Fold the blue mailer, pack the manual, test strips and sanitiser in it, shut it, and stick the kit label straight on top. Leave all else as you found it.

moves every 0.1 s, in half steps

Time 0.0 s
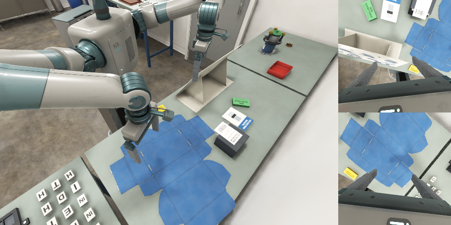C552 R480631312500600500461500408128e401537293 L538623410500600500461500408128e556563493

R498498503 L498498503
R498494503 L499496502
R498486503e506488499 L499488502e501492498
R499474502e507476501 L499474502e501480498
R500460503e507460501 L499460504e500464500
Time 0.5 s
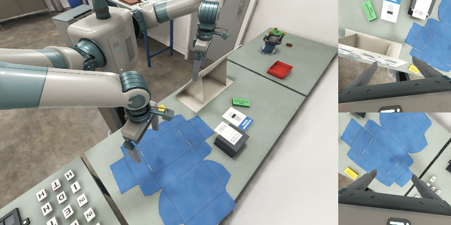C552 R480630312500600500461500408128e401536293 L538621410500600500461500408128e555562493

R499448504e507452501 L499448504e500454500
R499434504e503444502 L499436504e498444499
R498434503e504444501 L498436503e500444497
R499436502e504442501 L498436503e500444497
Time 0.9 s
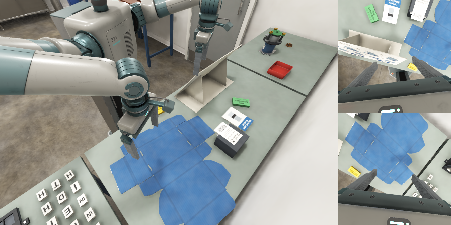C552 R480621312500600500461500408128e401528294 L538612410500600500461500408128e555553493

R499440502e506444499 L498440503e501446498
R499442502e507442501 L499442502e501446498
R498440503e507442501 L500442503e501446498
R498440503e507442501 L499440504e501444498
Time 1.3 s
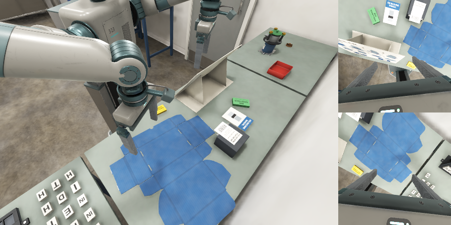C552 R480611312500600500461500408128e401519294 L538603410500600500461500408128e555544493

R499442504e507442501 L498442503e501446498
R499442504e507444501 L498442503e501446498
R499446504e507446501 L498446503e501448498
R498444503e506446499 L498446503e501450498
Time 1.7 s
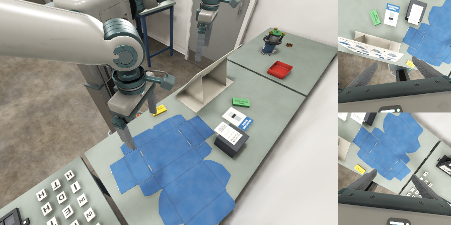C552 R480603312500600500461500408128e401510294 L538595410500600500461500408128e555535493

R499444502e506446499 L499444504e501448498
R499442502e506444499 L499444504e501448498
R498442503e507444501 L499444504e501448498
R498442503e507444501 L498444503e501448498
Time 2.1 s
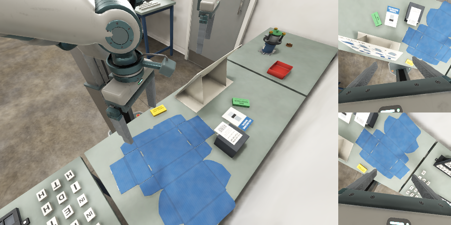C552 R480595312500600500461500408128e401501294 L538586410500600500461500408128e555527493

R499444504e507444501 L499444502e501448498
R499444504e508446499 L499444502e501448498
R499448504e508446499 L499448502e501450498
R498456503e510450497 L498456503e503454500
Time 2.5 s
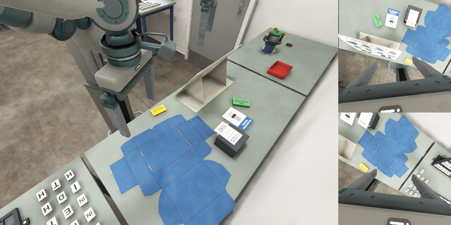C552 R480585312500600500461500408128e401492293 L538577410500600500461500408128e555518493

R498468503e510460497 L498470503e503468500
L499482504
hold
hold
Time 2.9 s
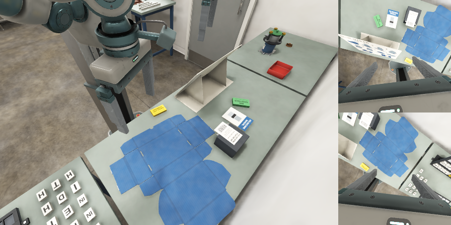C552 R480581312500600500461500408128e401487293 L538573410500600500461500408128e556513493

hold
hold
hold
B500500499
B499497492
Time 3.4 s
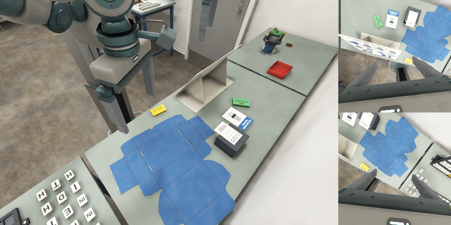C552 R480581312500600500461500408128e401487293 L538573410500600500461500408128e556513493

B498493479
B497489465
B496485452
B495481440
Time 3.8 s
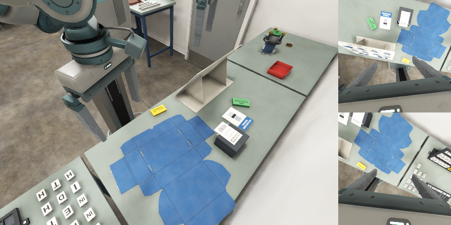C552 R469581306500600500455500411128e385487292 L534573400500600500455500411128e556513477

B494479431
B493477425
B492476422
B492476422
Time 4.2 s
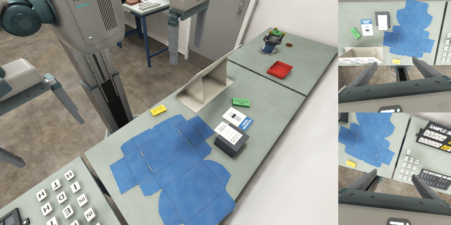C552 R428581288500600500436500423128e346487294 L512573365500600500436500423128e553513439

B493477425
B493479430
B494481437
B495484448
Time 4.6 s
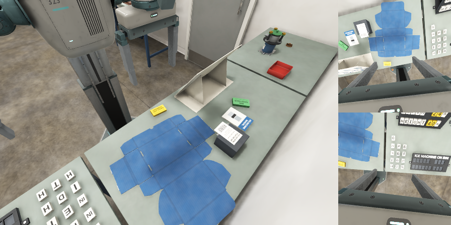C552 R389581282500600500422501438128e311487303 L486573340500600501422500438128e542513404

B497488461
B498492475
B499497488
hold
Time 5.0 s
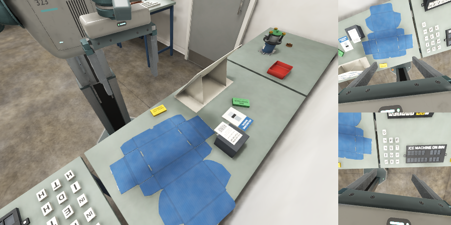C552 R373581281500600500417501445128e297487309 L475573331500600500417501445128e536513391

hold
hold
hold
hold
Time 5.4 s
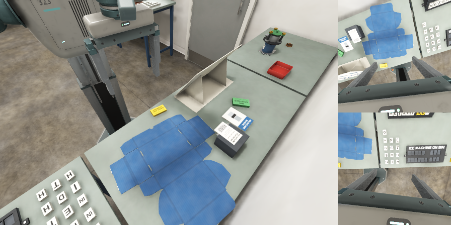C552 R374581282500600500417500445128e297487309 L476573331500600500417500444128e536513391

hold
hold
hold
R504496504
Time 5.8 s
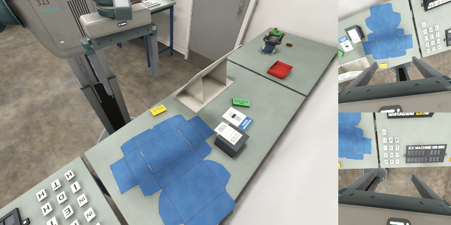C552 R373581281500600500417500445128e297487309 L475573331500600500417500445128e536513391

hold
hold
hold
E502500
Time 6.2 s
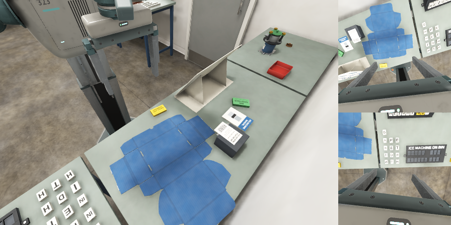C552 R374581282500600500417500445128e297487309 L476573331500600500417500444128e536513391

E518501
E547503
E582505
E611507
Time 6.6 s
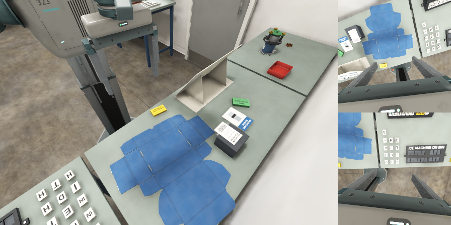C552 R374581281500600500417500445128e297487309 L476573331500600500417500444128e536513391

E625508
E620507
E597506
E562504
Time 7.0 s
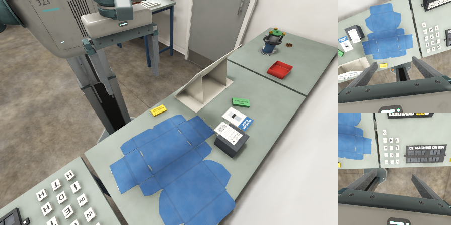C552 R374581281500600500417500445128e297487309 L476573331500600500417500444128e536513391

hold
hold
hold
hold
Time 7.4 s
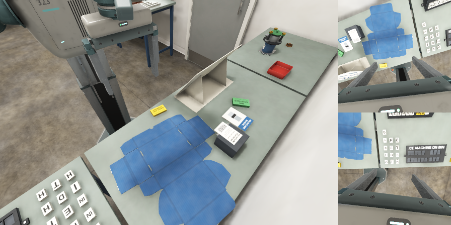C552 R374581281500600500417500445128e297487309 L476573331500600500417500444128e536513391

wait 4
R497498503500502500500
R492498500499506499500
R486498497500510497500
R482496495500512494500
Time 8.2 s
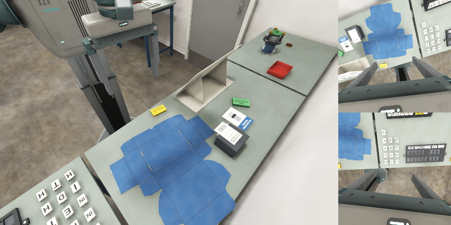C552 R373581281501600500415501447128e296488310 L476573331500600500417500444128e536513391

R476496492500516494500
R471498492499520493500
R466502490500522492500e458526516
R465504491501526489500e452534519
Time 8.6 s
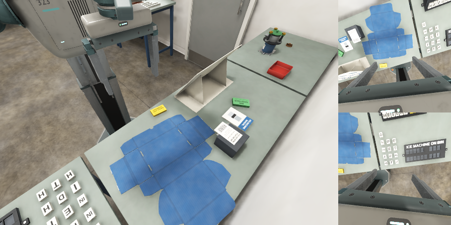C552 R368581279505600500411504455128e289492312 L476573331500600500417500444128e536513391

R464506490502528487500e451538520
R462510491503530486500
R464514493506532486500
R466520493508532485500
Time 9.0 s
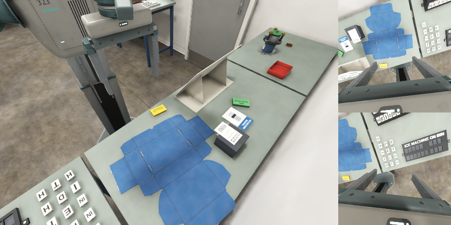C552 R362583277513599501405512470128e280500316 L476573331500600500417500444128e536513391

R471526494508534485500
R476532497509534483500
R484536501511534482500
R496542504514532479500
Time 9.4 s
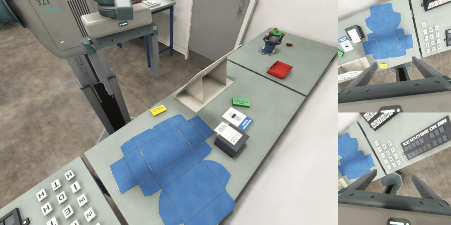C552 R358587276521598502403521487128e271513319 L476573331500600500417500444128e536513391

R507546507515530478500e469602504
R519550509518528478500e476612497
R532550511518526478500e489614491
R548552514521524478500e498622483
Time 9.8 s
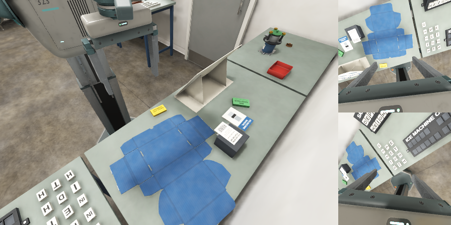C552 R360596276535593507406535508128e266530319 L476573331500600500417500444128e536513391

R562552517522520480500e510628478 Le497502497
R575550520522516480500e526636469
R588552520522512483500e542640459
R601560519521504484500e558640450
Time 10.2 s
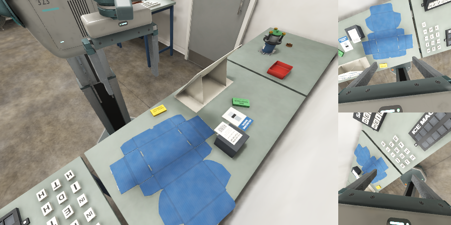C552 R371604279546588514412543522128e268549316 L476573331500600500417500445128e536513391

R604566513515496489500e572628445
R606572512512488495500e591620439
R607576511506482500500e602608437
R610576511501476504500e613594434
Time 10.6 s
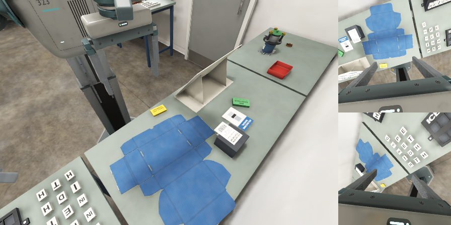C552 R387616280549584523413544522128e281568307 L476573331500600500417500444128e536513391

R613572514497472506500e622578435
R615564517494470508500e630564435
R618556520492468510500e636552438
R618548520488468511500e641540441
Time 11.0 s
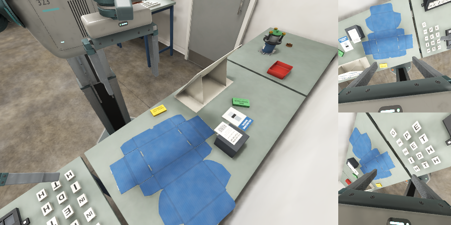C552 R405627282541586529409541507128e300580297 L476573331500600500417500444128e536513391

R615540522487466512500e644526444
R611532521484466515500e643512449
R605524520481466515500e641500453
R597518517479468516500e636492460
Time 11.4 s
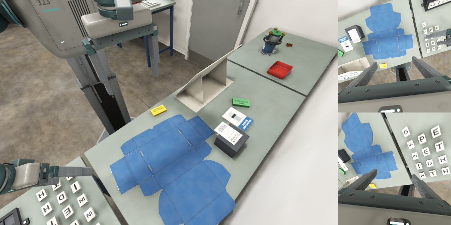C552 R423634285529591530407534487128e323583288 L476573331500600500417500444128e536513391

R591512514478470515500e632484466
R584506512477472516500e626478472
R579502509477472516500e621472476
R570498509475474514500e613468481
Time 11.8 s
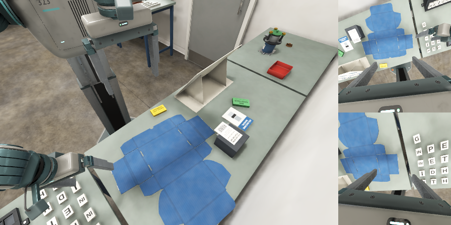C552 R438635286516596522408523468128e343580283 L476573331500600500417500444128e536513391

R564494504477476513500e604468486
R555490501477478513500e594466490
R548488499478482512500e584468494
R541488498480484510500e575468496
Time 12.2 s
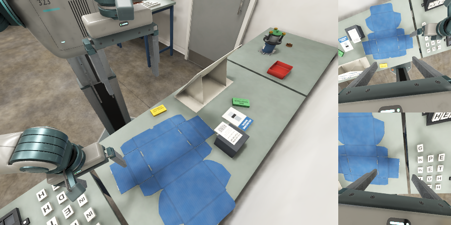C552 R446635287508599513412513455128e358574281 L476573331500600500417500444128e536513391

R534488499483486508500e564472499
R528488498485488508500e554476500
R521490500487490506500e544482501
R516490499e533484500
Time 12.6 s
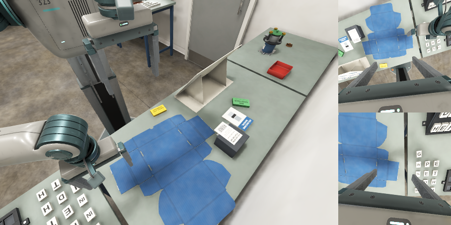C552 R452633286501600503415503447128e367570281 L476573331500600500417500444128e536513391

R511494501494496503500e523490501
hold
hold
hold
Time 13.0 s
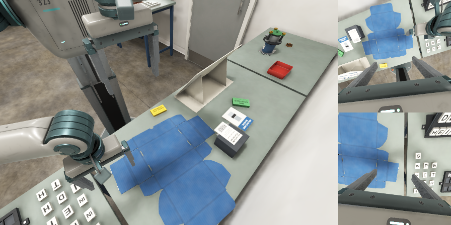C552 R454633286500600500416500446128e369569281 L476573331500600500417500444128e536513391

hold
hold
R498498504
R497496506
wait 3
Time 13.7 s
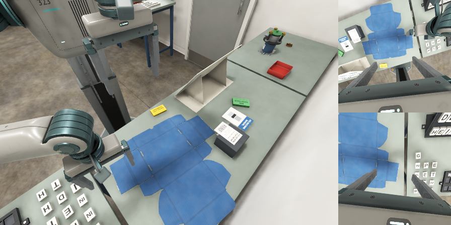C552 R454632286500600500416500446128e369569281 L476573331500600500417500444128e536513391

hold
R512528510500500500460 L517526506500500500481
R525560518500500500460 L536558507500500500460
R541604530500500500460 L562600511500500500466
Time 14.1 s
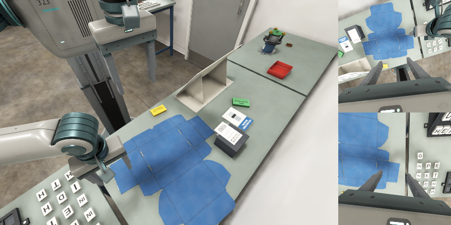C552 R455636287500600501416500446088e370570281 L478576332500600500417500444088e537515392

R555630537499500501460 L580626514500500500460
R560648542497500500460 L590644516500500500468
R560648542497500500460 L594650517500500500464e544596552
R552628536499500499460 L594652517e541592557
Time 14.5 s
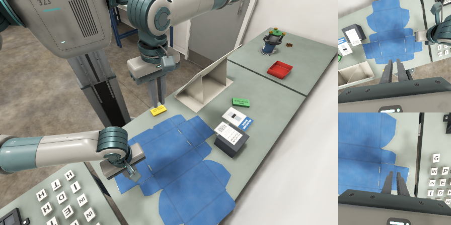C552 R465661293499600500416499446000e380582288 L493601334500600501417500445013e545530399

R540600529499500499485 L593652518499502499484e534586555
R523562519 L591652517
L593652516
L593654516
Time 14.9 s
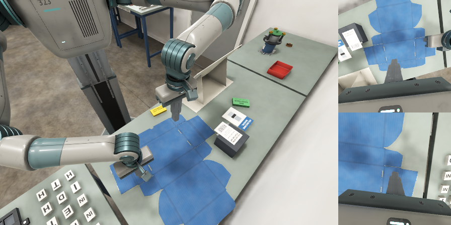C552 R470671296499600500416499446000e386588293 L508625336500600500416500445000e550544408

L594654514
L593654516
L593652516e500576527
L590648515e496570520
